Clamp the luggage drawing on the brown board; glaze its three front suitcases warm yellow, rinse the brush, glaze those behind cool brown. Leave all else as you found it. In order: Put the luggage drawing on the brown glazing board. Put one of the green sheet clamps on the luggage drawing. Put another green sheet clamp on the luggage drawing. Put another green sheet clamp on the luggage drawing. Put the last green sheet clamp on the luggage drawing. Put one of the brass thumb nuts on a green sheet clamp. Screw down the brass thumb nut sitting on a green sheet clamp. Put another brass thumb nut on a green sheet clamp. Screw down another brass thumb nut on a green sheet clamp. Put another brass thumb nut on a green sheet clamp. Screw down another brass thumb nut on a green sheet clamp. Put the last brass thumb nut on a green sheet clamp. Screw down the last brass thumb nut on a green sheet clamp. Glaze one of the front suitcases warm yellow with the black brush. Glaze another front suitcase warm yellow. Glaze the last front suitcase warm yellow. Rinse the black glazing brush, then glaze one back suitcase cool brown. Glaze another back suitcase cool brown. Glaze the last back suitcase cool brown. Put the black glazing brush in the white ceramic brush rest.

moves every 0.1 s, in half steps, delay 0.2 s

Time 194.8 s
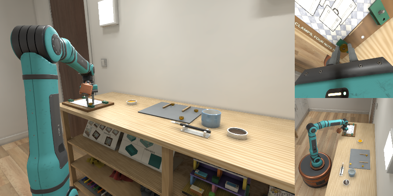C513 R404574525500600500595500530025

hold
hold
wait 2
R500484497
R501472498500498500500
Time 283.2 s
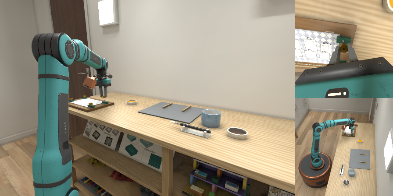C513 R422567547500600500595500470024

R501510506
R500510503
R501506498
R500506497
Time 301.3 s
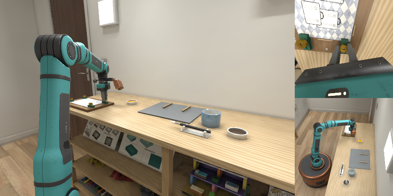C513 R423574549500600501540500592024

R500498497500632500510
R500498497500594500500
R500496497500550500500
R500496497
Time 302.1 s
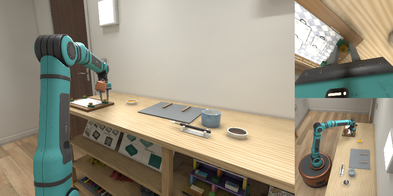C513 R423574549500600500596500528034

R500496497500364500500
R500496497500360500500
R500498497500360500500
R500496497502360501500
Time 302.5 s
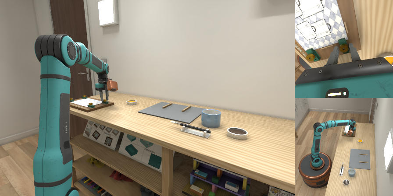C513 R423574549500600499561500579034

R500496497502360501500
R500496497502360501500
R500496497501360498500
R500498497501362498500
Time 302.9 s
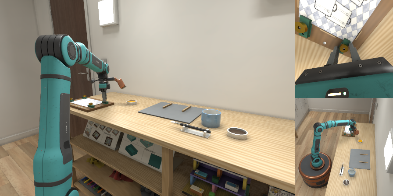C513 R423574549500600499484500599034

R500498497502362501500
R500498497502362501500
R500496497502360501500
R500496497502360501500
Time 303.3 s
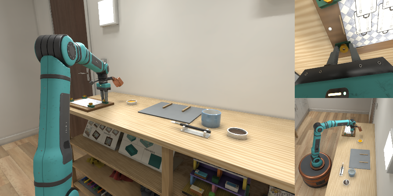C513 R423574549500600500412500547034

R500496497500360500500
R501498498500360500500
R498498499500368500500
R498496499500406500500
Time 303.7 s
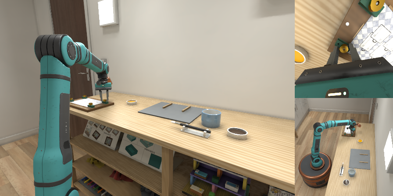C513 R423574548500600500405500468034

R500496497500450500500
hold
R501498498500496503467
hold
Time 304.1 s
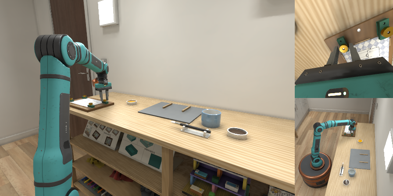C513 R423574549501600500426501432034

hold
R500498497500502500500
hold
hold
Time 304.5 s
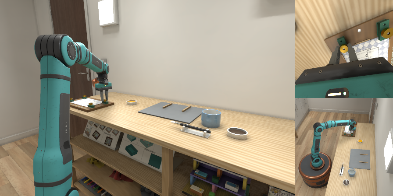C513 R423574549500600500427500432025

hold
R500498497500546500500
R500498497500590500500
R500498497500626500500
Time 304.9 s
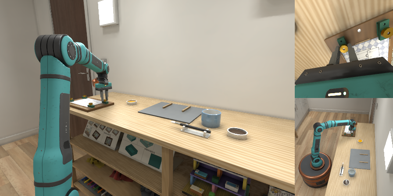C513 R423574549500600500423500436025

R500498497500636500500
R500498497501640498500
R500498497500642497500
R500498497498642499500
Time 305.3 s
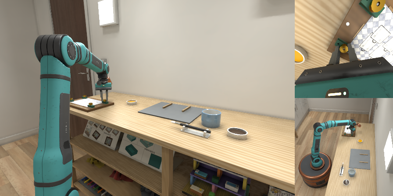C513 R423574549499600500400499507025

R500498497498642499500
R501498498498640499500
R501498498500640497500
R501498498500640497500
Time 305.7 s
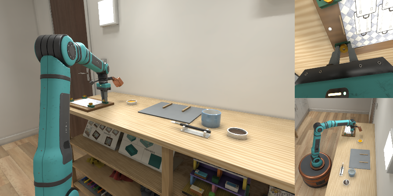C513 R423574549499600500437500578025

R500496497500642497500
R500496497500642500500
R500496497500640500500
R500496497500640500500
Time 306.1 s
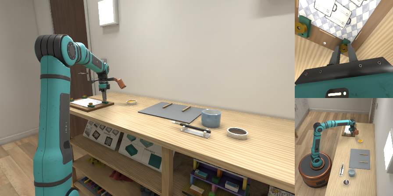C513 R423574549500600500514500599024

R500496497500642500500
R500496497500642500500
R500496497500636500500
R500496497500598500500
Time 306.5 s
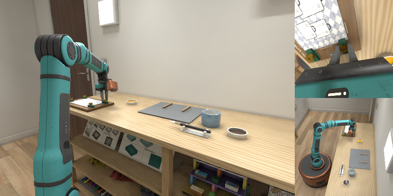C513 R423574549500600500582500558025

R500496497500554500500
hold
hold
hold
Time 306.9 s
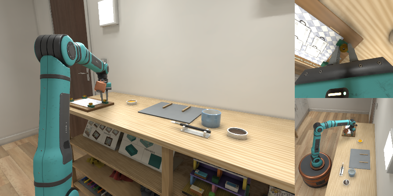C513 R423574549501600500598499519025

hold
R500498497500500500510
hold
hold
hold
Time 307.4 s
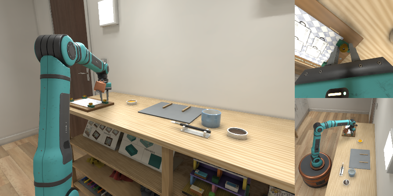C513 R423574549500600500598500518034

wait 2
R500484497
R501470496500498500500
R510458487499492502500
R524458473496480499500
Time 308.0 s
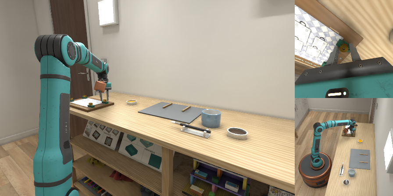C513 R423573549500600500598500518034

R548468452491462498500
R571480429488442496500
R592488412488428493500
R604492401486418492500
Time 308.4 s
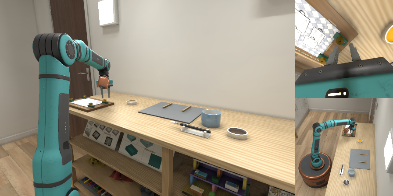C513 R429567542501600496593500536034

R609492397486414489500
R610492396487412487500
R613492396490412484500
R612492397491412483500
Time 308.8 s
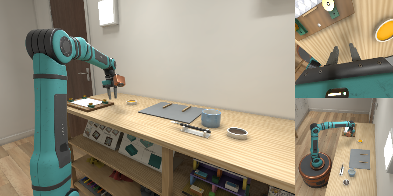C513 R445567528508599491570500571034

R613494398493414479500
R612494400496414479497
R614494401499412479497
R612494403500412480500
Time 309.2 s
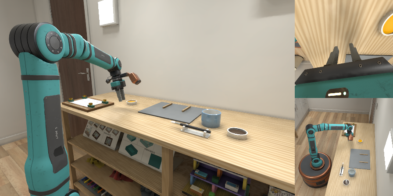C513 R466566510522597495520500598031

R611494404503412480500
R607494406505414481500
R602494410508416481500
R598494414509420482500
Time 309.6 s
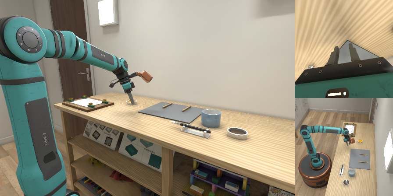C513 R484565494531595510470500595031

R592494419510426485500
R585494424511430486500
R579494429511434489500
R574496431512436491500
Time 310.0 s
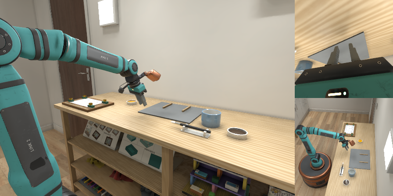C513 R500565480530591529431500573031

R573496433512436491500
R572496432512436491500
R572496432513436493500
R571496429514434496500
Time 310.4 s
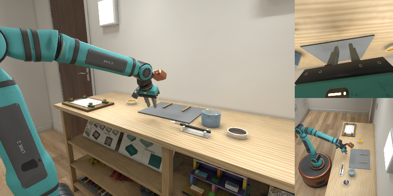C513 R512565469520587544409499542031

R578496424515428497500
R584498416517422498500
R589500407518416499500
R591502401519414502500
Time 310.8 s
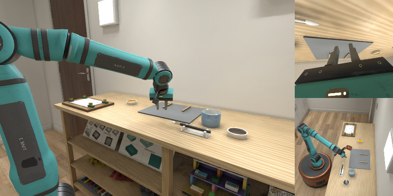C513 R525564457501583556400499503031

R591504398516412505500
R590504395515412507500
R584506400514416508500
R576506407511422511500
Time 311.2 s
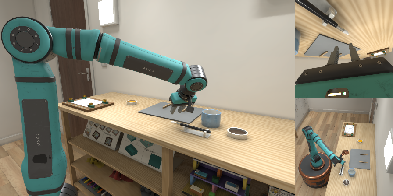C513 R540565440471576558411501455031

R560510427507440511500
R537516453502458507500
R517516475500478503500
R503510492499490502500
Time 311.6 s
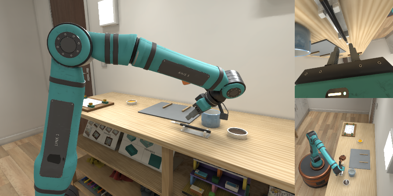C513 R551566428449571549431501427031

hold
hold
R497498500
hold
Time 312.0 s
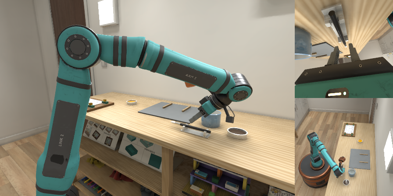C513 R553568426445571545436500423031

hold
hold
R496498502
R495498503
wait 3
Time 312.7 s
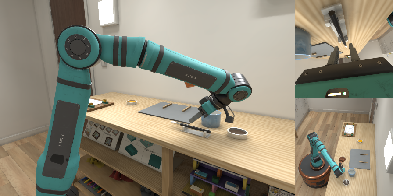C513 R552568426445571545436500423031

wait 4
R497504500
R497512500
R497524500
R499532502
R499536502
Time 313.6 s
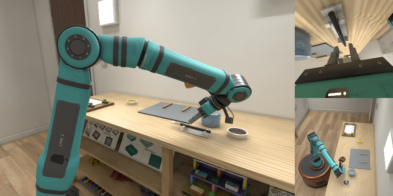C513 R552570426445571545436500423031

R497536500
R497532500
R497526500
hold
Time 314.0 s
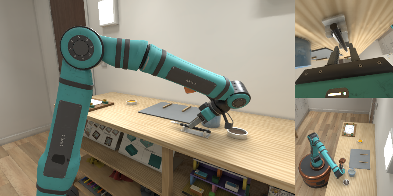C513 R552577426445571545436500423031

R498506499
hold
R498498499500500500469
R497498500
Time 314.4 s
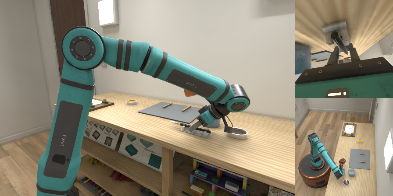C513 R552579426445571545436500423031

hold
hold
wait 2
R497486500
R496474502
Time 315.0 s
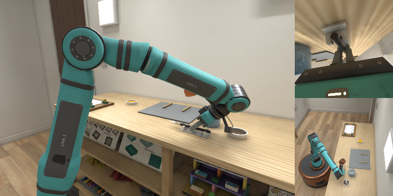C513 R552579426445571545437500423012

R493458512498498496500
R485452529495498493500
R472452555491496488500
R460458580488494483500
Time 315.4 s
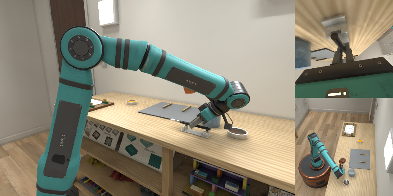C513 R552574428446572544437500422012

R452464600485492478500
R446466610483490476500
R444466613483490476500
R442466615484490475500
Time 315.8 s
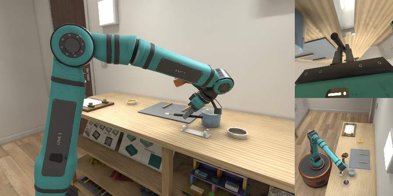C513 R546568440451580536440500420012

R441466617484492475500
R440468615484492475500
R438470614484492475500
R436472613487490474500
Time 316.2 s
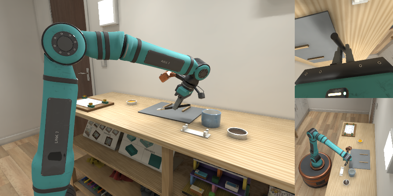C513 R535563462463590524445499417012

R436472613487490474500
R436472613487490474500
R436472613487492474500
R438472614487492474500
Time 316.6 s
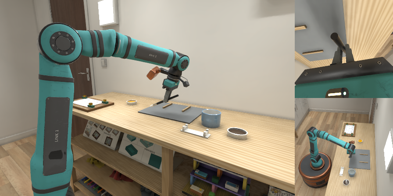C513 R525558481476596513450500414012

R438472614489492476500
R436472613489490476500
R436474613490490474500
R435476614488490473500
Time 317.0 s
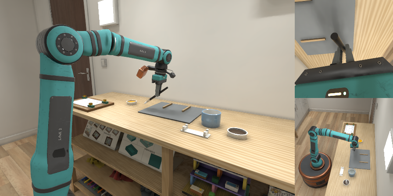C513 R515554500490599505454500411012

R434476613488492473500
R434480613490492474500
R432482612490492474500
R430484611490490474500
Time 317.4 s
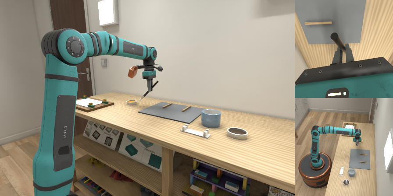C513 R504551520506600497458500409012

R429488609490490474500
R430490608490490474500
R435492599491492475500
R442494587493494479500
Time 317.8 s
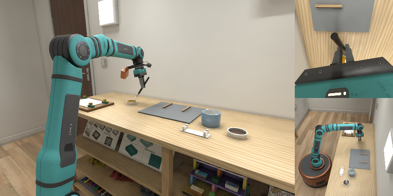C513 R494549536519598492463500407012

R457500561497494485500
R474506536497496490500
R490508515
R496504505
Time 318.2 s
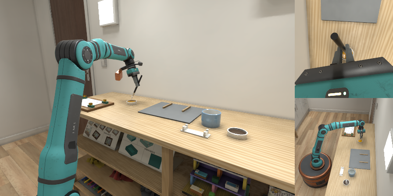C513 R485549551532594489467500406012

hold
hold
hold
hold
hold
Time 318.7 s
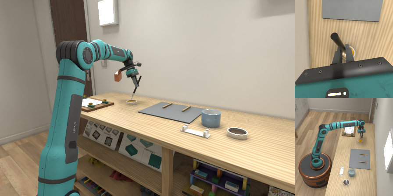C513 R484550552532594489467500406012

R502496494
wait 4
R498502496
R498510496
R499520494
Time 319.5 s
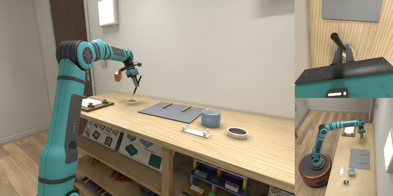C513 R485550552532594488467500406012

R499528494
R498526493
R498520496
R500510500
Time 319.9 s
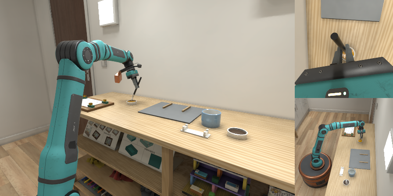C513 R485554551532594488467500406012

R503504505
R503500505
hold
R500496500
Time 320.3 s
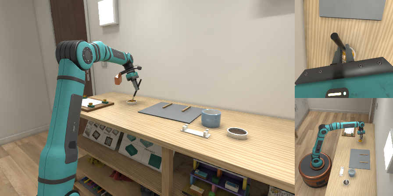C513 R485556552532594489467500406012

hold
hold
R500484497
R497472498
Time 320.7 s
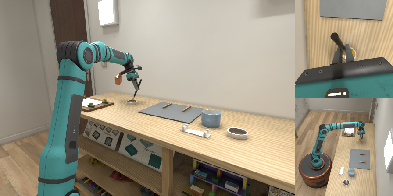C513 R485556552532594489467500406012

R481462498
R460462496
R426470497
R396478497
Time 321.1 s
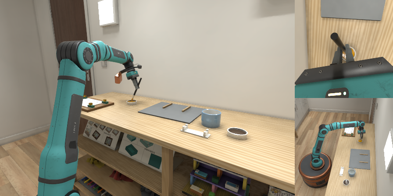C513 R483552552532594489467500406012

R373484496
R360488497
R357490497
R354492497
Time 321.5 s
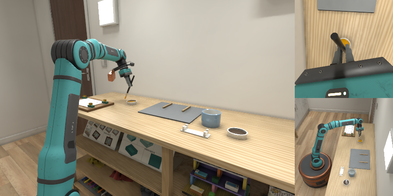C513 R466549552533594489467500406012

R356492496
R354492494
R354494497
R354496497
